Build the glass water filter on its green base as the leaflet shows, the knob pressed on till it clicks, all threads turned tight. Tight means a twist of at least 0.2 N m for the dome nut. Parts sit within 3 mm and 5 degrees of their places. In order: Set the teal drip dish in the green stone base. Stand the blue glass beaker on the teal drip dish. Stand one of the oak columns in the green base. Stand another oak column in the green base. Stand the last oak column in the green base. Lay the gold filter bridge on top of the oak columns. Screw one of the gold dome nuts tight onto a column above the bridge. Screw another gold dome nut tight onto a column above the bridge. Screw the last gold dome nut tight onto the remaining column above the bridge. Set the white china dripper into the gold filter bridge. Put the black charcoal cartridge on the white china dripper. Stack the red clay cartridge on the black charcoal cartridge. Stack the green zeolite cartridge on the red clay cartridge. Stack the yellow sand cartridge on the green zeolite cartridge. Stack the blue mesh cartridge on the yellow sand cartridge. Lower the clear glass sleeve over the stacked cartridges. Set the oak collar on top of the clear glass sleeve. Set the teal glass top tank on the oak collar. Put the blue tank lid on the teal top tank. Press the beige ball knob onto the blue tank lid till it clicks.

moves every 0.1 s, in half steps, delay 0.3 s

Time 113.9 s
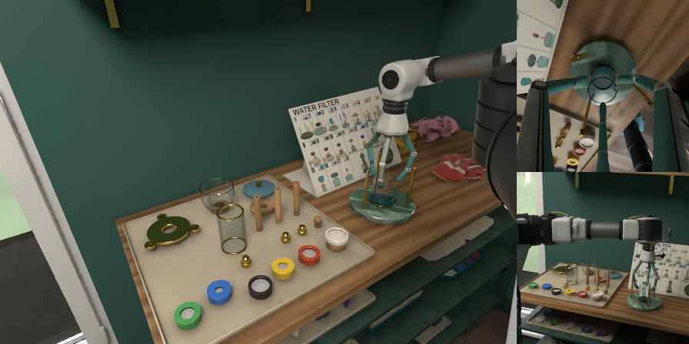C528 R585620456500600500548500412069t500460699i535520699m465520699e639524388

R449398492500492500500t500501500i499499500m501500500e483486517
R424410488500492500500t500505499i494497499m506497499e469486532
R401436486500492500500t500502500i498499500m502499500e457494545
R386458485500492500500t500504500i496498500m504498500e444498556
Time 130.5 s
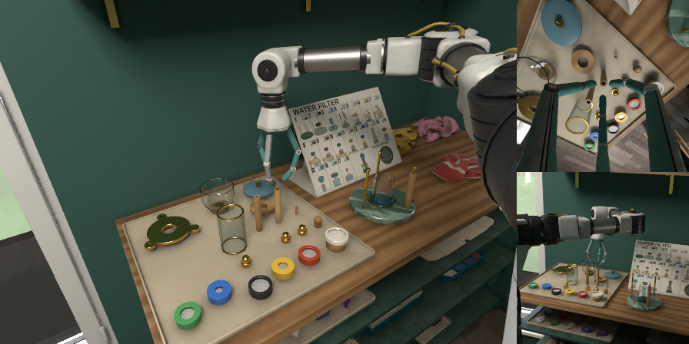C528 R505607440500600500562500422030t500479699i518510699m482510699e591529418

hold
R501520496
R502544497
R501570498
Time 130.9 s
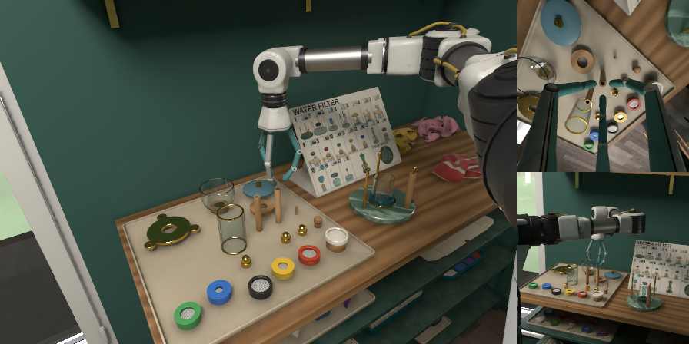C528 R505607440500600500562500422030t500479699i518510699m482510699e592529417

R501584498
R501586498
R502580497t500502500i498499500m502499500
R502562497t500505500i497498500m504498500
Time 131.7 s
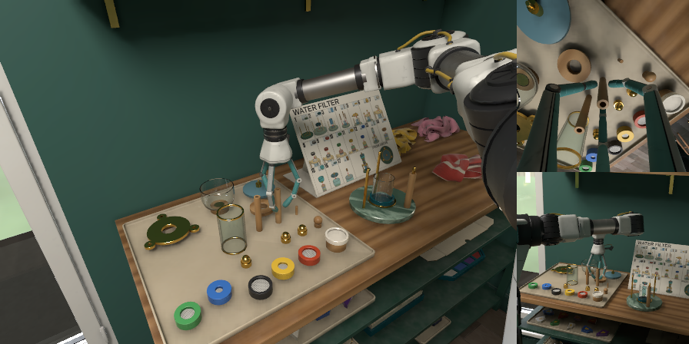C528 R505629440500600500562500422024t500482699i516509699m484509699e589531418

Rt500504500i497498500m504498500
R501498498t500499500i496498500m500500501
Rt500502499i497499499m503498499
Rt500507497i493496497m508495496
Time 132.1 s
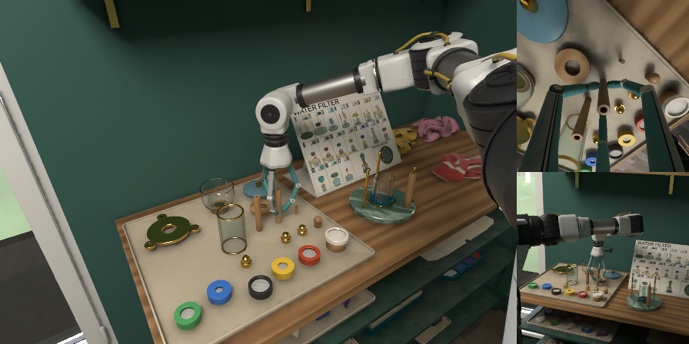C528 R505631440500600500562500422016t500486700i513507699m488507699e588532418

Rt500509497i492496496m511494495
Ri492495497m510495496
R502482497t500507498i491495497
R502456497t500506498
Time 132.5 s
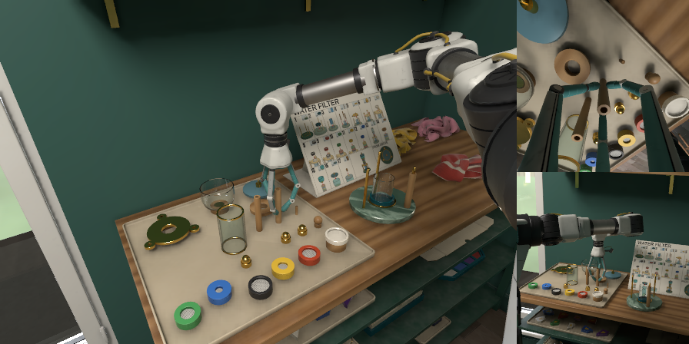C528 R505631440500600500562500422013t500488699i512507699m489506699e588532418

R506424499500502500500
R513396502500506500500
R533384509500510500500
R559388521500512500500
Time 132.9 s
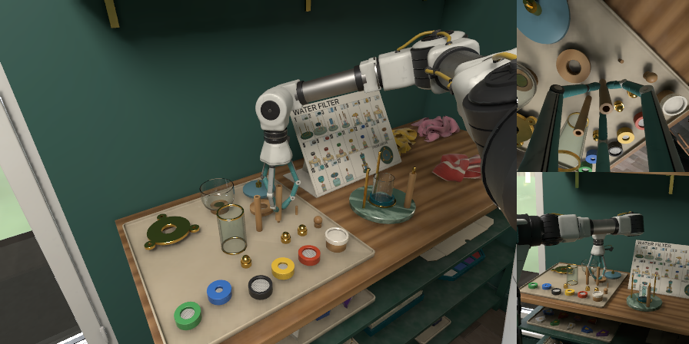C528 R505628440500600500562500422013t500488699i512507699m490506699e589531418

R582402531500512500500e567474477
R597416537498512499500e573480472
R606428541498514499500
R613438546498514499500
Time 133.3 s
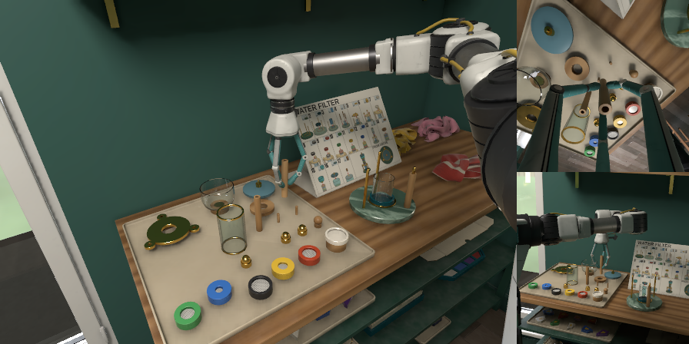C528 R512609443500600501557501418013t500488699i512507699m490506699e596527416

R615444546500514500500
R617450547500514500500
R619456548500514500500
R621462548501514498500e551486465
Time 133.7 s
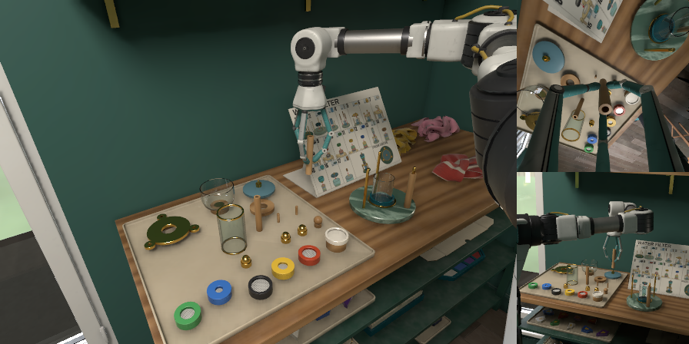C528 R530597450500600500550500414013t500488699i512507699m490506699e609523411

R623468549501512498500e548492466
R623476549501512498500e540494470
R623482549500514500500e536496472
R623490549500514500500
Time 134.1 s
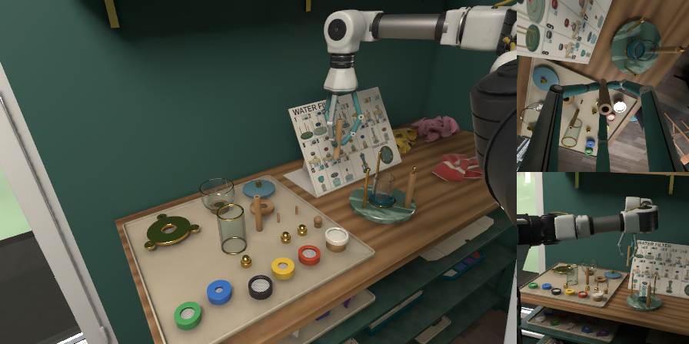C528 R551589459500600500543500410013t500488699i512507699m490506699e620518403

R614498547500512500500
R597512540501510498500
R571524528501508498500
R539530514501506498500
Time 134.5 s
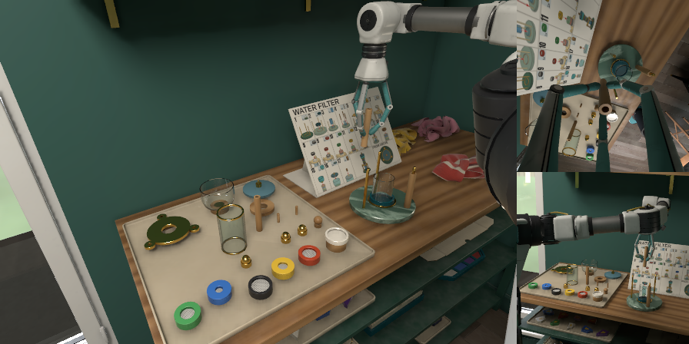C528 R573587469499600500535500407013t500488699i512507699m490506699e628517397

R515528504501504498500
R503516500
Rt500505499i491494496m509496497
hold
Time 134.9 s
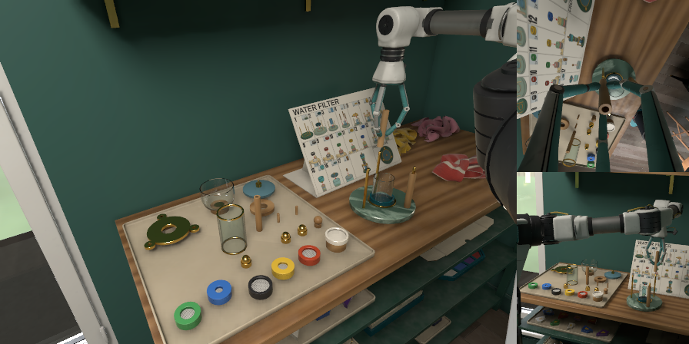C528 R585591474500600500531500405013t500488699i512507699m490506699e631517395

hold
hold
hold
hold
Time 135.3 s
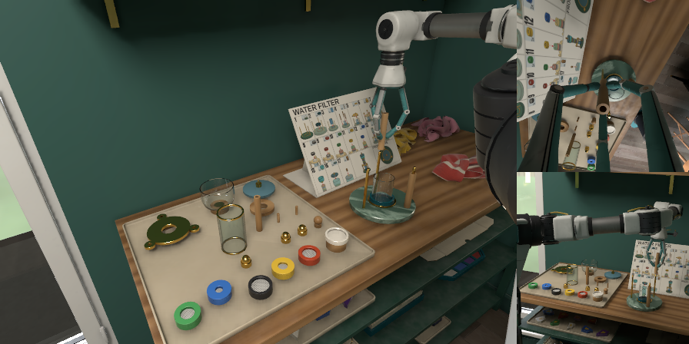C528 R585593474500600500531500405013t500487699i512506699m490506699e631517395

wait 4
R497498498
hold
hold
R497498498
hold
hold
R500498497t500507498i490496497m508495497
R500500497
R501502498
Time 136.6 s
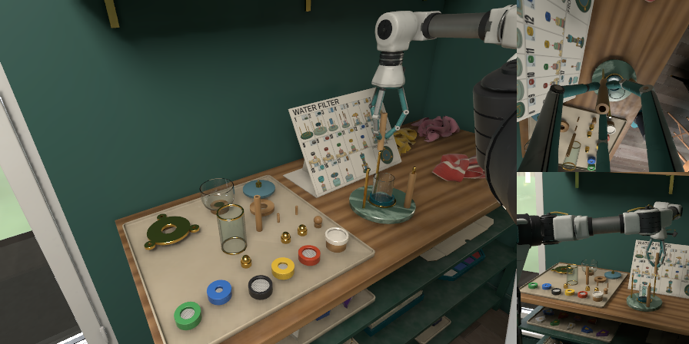C528 R585593474500600500531500405013t500487699i512506699m490506699e630517395

R500504500
R498506499
R498508499
R500510497
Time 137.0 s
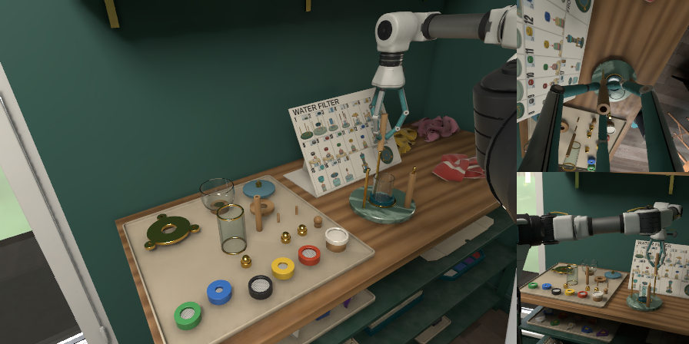C528 R585594474500600500531500405013t500488699i512507699m490506699e630517395

R500510497
R498508496e495518506
R498506496e494518508
Rt500506498i491494497m509496497e492510507
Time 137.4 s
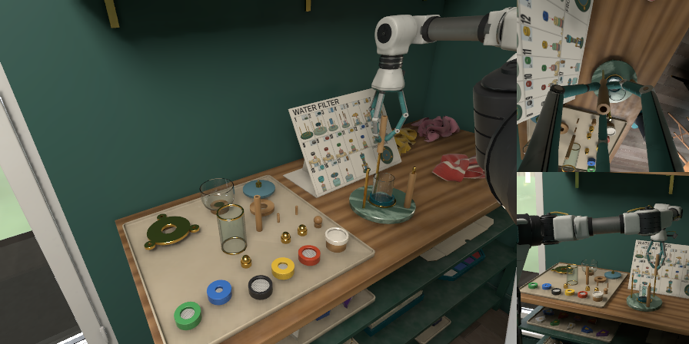C528 R585596474500600500531500405013t500488699i512507699m490506699e630518396

hold
hold
hold
R500500497
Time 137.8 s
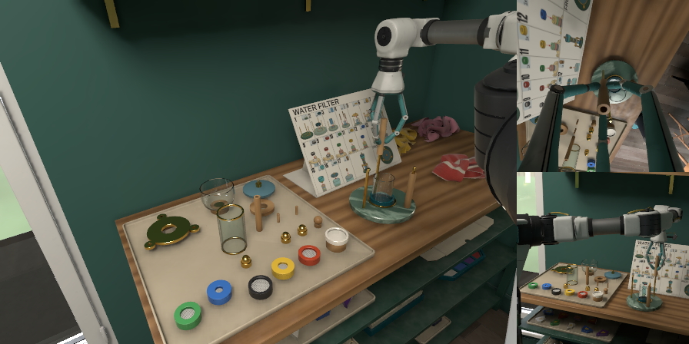C528 R585597474500600500531500405013t500488699i512507699m490506699e631519396

R500502497
R498506496
R499506494
R499508494
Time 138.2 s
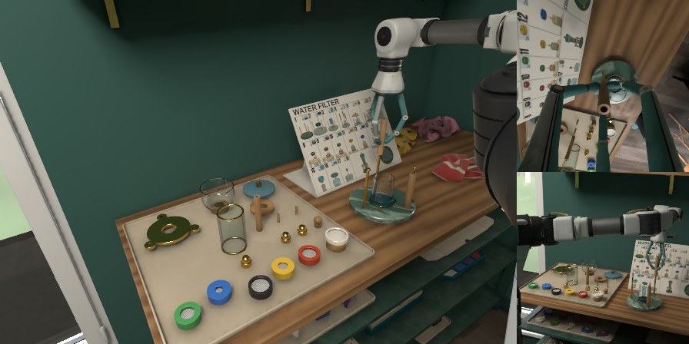C528 R585597474500600500531500405013t500488699i513507699m490506699e630519396

R501514496i489494496m509495497
R500532497t500507498i488493495m511494496
R498550499t500506498i489494496m509495496
R497574498i490495497m509496497
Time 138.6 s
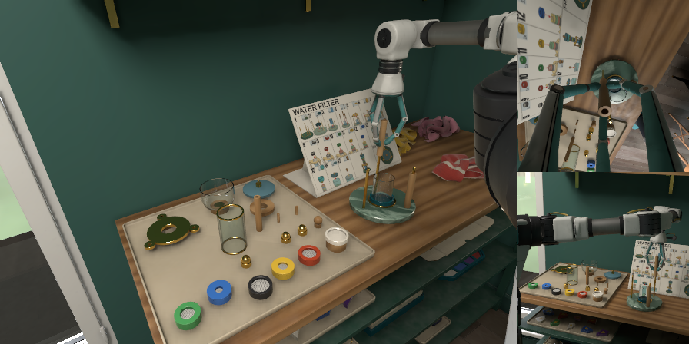C528 R585598474500600500531500405013t500488699i513507699m490506699e631519395

R498594496e486532515
R498602496t500506498i490495496e485538516
R500596497t500507498i488494496m509495497e486540515
R500576497t500508498i487493495m511494496e484528515
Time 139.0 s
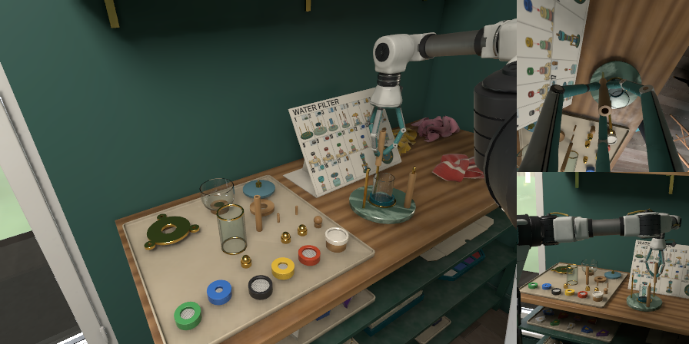C528 R585609474500600500531500405013t500488699i513507699m490506699e630521396

R498556496t500509497i486493494m512493495
R498532496t500507498i488494496m511495496
Rt500506498i490495496m508496497
hold
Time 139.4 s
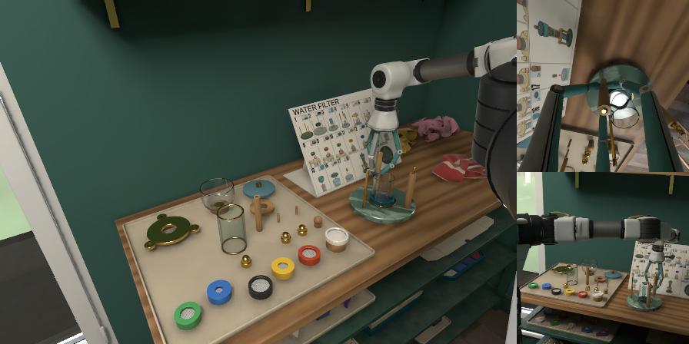C528 R585625474500600500531500405013t500488699i512506699m490506699e629526398

Ri489495496m509496497
Ri490495496m508496497
Rt501508497i488494495m510495496
R500502497t501509497i486493495m512494495
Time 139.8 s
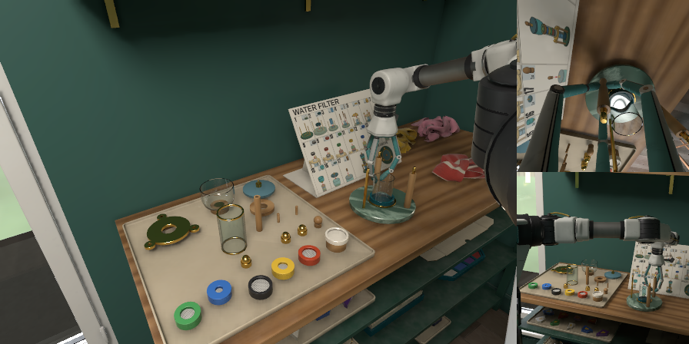C528 R585628474500600500531500405013t500488699i513506699m490506699e628527399

R500504497t501508498i488494496m510495496
Rt501506498i489495496m508496497
Rt501507498i488494496m510495497
Rt501509497i487493495m511495496
Ri486493495m512494496
Rt501509497
R500498497t501509497
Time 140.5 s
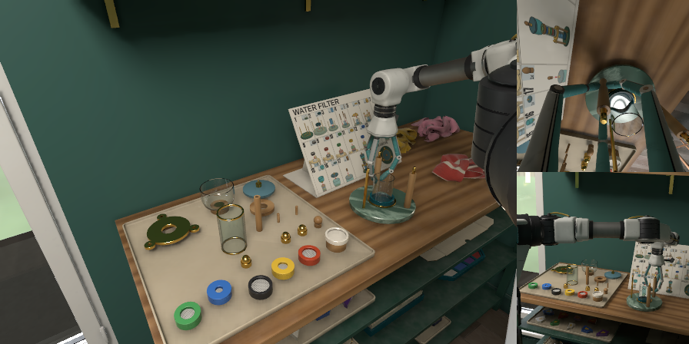C528 R585628474500600500531500405012t500488699i512506698m490506699e628527399

Rt501509497
hold
R500498497
R500496497
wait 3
Rt501508498
Rt500504499i493496498m506497498
Rt500499500i501500500m500500501
Rm499501500
Rt500498500i501501500m499501500
Rt500498500i501501500m498501500
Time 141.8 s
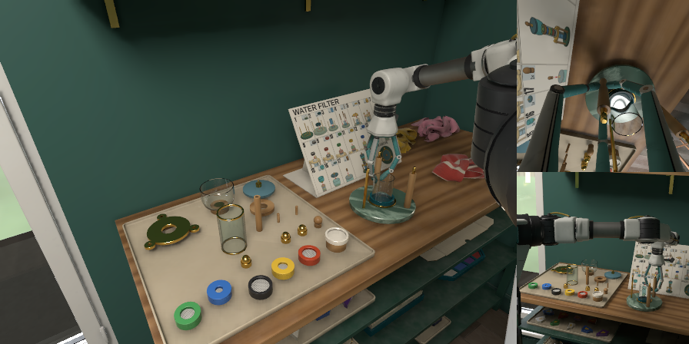C528 R585628474500600500531500405013t500488699i513507699m490506699e628527399

Rt500497500i503502500m497502500
Rt500495500i505503500m494503500
Rt500495500i503502500
hold
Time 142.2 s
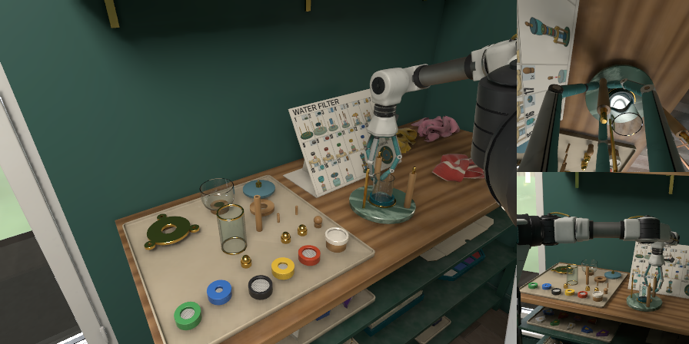C528 R585628474500600500531500405018t500485699i514508699m488507700e628527399

hold
hold
R500476497t500499501i500501501m499501500
R500450497
R500416497t500499500
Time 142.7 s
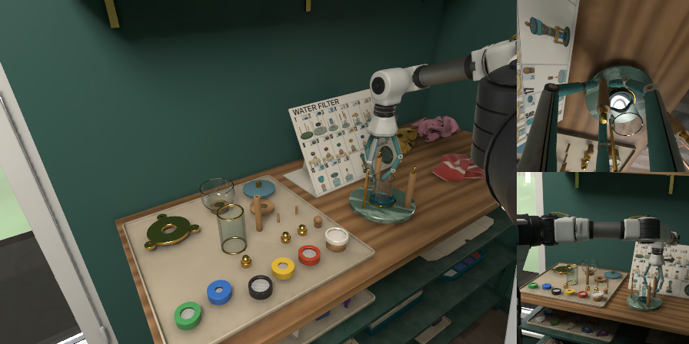C528 R585628474500600500531500405028t500480699i518510699m482510700e628527399

R498390496e505478494
R492374494500506500500e505480494
R484372491500512500500
R464382481500518500500
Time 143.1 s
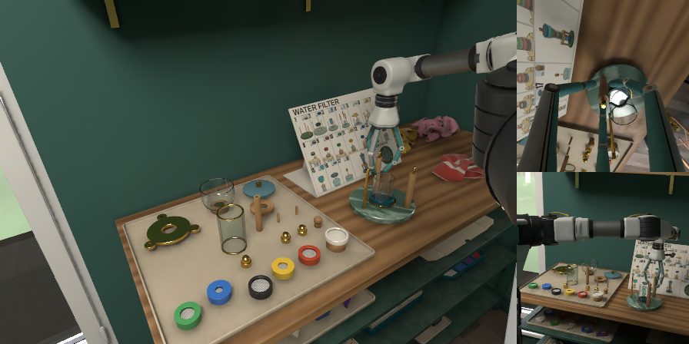C528 R585619474500600500530500405030t500479700i518511700m482511700e629525398

R438400469500520500500
R412430457500522500500
R393458450497524500500
R383480446497524500500e461504533
